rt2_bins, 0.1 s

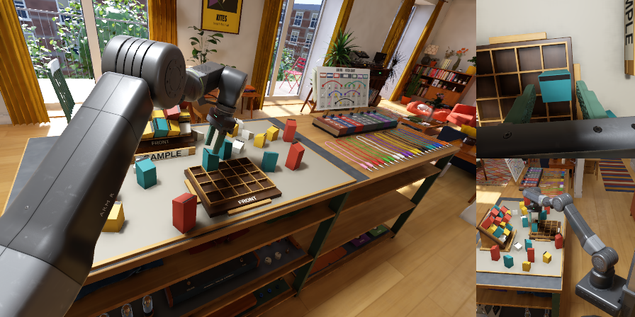R 738 -125 133, -15 21 -97, 82 57 -1, 54. Base. Camera 48 -226 515, 86 1 -51, 9 -99 14

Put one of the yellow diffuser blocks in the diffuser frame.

0 118 134 136 126 128 124 89 128 128 128
